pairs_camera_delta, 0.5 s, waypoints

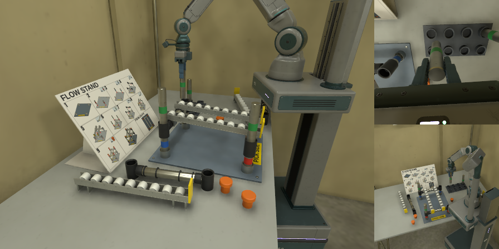R -23 -248 1118, 0 90 43, 25 -42 88, 27. Base. Camera 1227, 0 -90 -43

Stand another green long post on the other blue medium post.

position x=+14 y=+3 z=-184 rotation rx=+0.0 ry=-10.2 rz=-4.7 grip=-27 | base forward=+0 left=+0 turn_left=+0.0
